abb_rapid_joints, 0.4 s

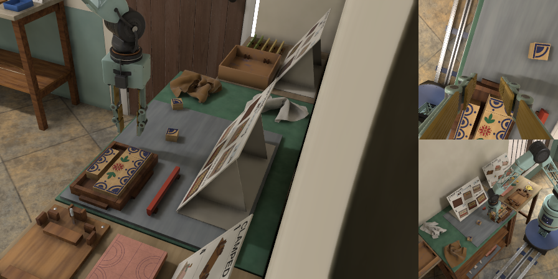R joints 31 32 109 0 40 139, 639 -363 922, -2 0 -100, 19 -98 -1, 52. Torso joints 41. Base. Camera -201 -897 1645, 75 24 -61, 35 -93 7
MoveAbsJ [30.6,32.0,108.7,-0.5,40.3,138.6], vmax, fine, tool0;
g_MoveTo 51.8;
Set_torso [40.5];
Set_base [0.0,0.0,0.0];

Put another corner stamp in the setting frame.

MoveAbsJ [27.0,39.6,92.4,-0.1,47.8,131.3], vmax, fine, tool0;
Set_base [0.1,0.0,0.0];
